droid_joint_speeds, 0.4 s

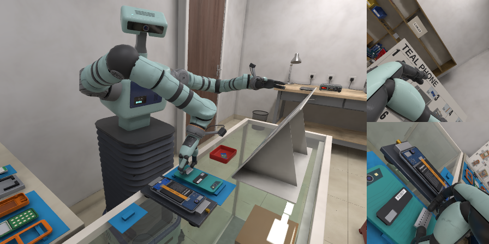R joints 118 35 -116 92 -117 106 -58, 521 -140 26, 0 0 -100, 14 -99 0, 18, tips 14 18 91, 14 59 92, 5 37 56. L joints 23 76 0 112 90 -15 103, 568 299 277, 40 -90 17, -91 -37 16, 81, tips 13 10 103, 18 -89 104, 3 -89 105. Torso joints 196. Base. Camera 889 -545 393, -65 68 -34, 71 70 2

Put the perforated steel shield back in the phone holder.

[-0.03, 0.20, -0.08, -0.38, -0.05, -0.04, -0.51, 0.96, 0.000, 0.000, 0.000, 0.000, 0.000, 0.000, 0.000, 0.000, 0.000, 0.01, 0.01, 0.01, 0.00, -0.01, -0.01, 0.03, 0.00, 0.000, 0.000, 0.000, 0.000, 0.000, 0.000, 0.000, 0.000, 0.000, -0.006, 0.000, 0.000, 0.000]
